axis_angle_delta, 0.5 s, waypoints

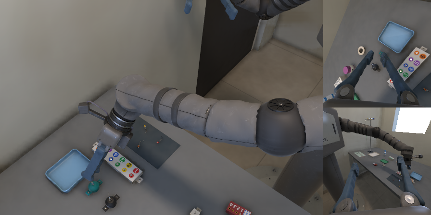R 394 -250 317, 5 100 -7, 97 -3 23, 124. L 777 79 88, 55 28 -79, -32 -80 -51, 24. Camera 653 503 831, -10 -63 -77, -99 16 -1

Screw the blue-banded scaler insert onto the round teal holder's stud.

right position: 0.0 0.0 0.0
left position: 1.1 0.7 -2.1; rotation: -0.58 -0.18 0.79 53.6
